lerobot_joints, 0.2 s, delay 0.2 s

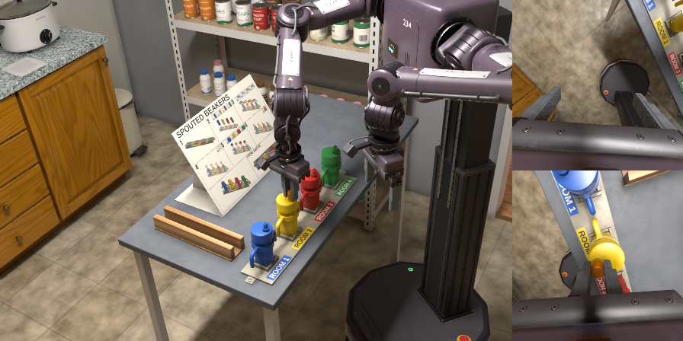R joints 89 -5 -112 67 -69 7 138, 487 69 158, 0 0 -100, 45 -90 0, 18. L joints 145 75 -143 133 -82 10 143, 343 313 298, 0 0 -100, 0 -100 0, 110. Torso joints 892. Base. Camera 898 1327 1183, -20 -79 -58, -95 30 -8
{"right_j1.pos": 89.2, "right_j2.pos": -5.1, "right_j3.pos": -112.0, "right_j4.pos": 67.4, "right_j5.pos": -69.0, "right_j6.pos": 7.4, "right_j7.pos": 137.6, "right_grip.pos": 16, "left_j1.pos": 144.6, "left_j2.pos": 74.8, "left_j3.pos": -142.6, "left_j4.pos": 133.0, "left_j5.pos": -82.3, "left_j6.pos": 9.6, "left_j7.pos": 142.8, "left_grip.pos": 100, "t1.pos": 892.2, "forward.pos": 0.0, "left.pos": 0.0, "turn_left.pos": 0.0}

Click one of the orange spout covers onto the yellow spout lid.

{"right_j1.pos": 89.3, "right_j2.pos": -5.1, "right_j3.pos": -111.9, "right_j4.pos": 67.3, "right_j5.pos": -69.2, "right_j6.pos": 7.6, "right_j7.pos": 137.6, "right_grip.pos": 8, "left_j1.pos": 144.6, "left_j2.pos": 74.8, "left_j3.pos": -142.6, "left_j4.pos": 133.1, "left_j5.pos": -82.2, "left_j6.pos": 9.5, "left_j7.pos": 142.8, "left_grip.pos": 100, "t1.pos": 892.7, "forward.pos": -0.1, "left.pos": -0.1, "turn_left.pos": 0.0}
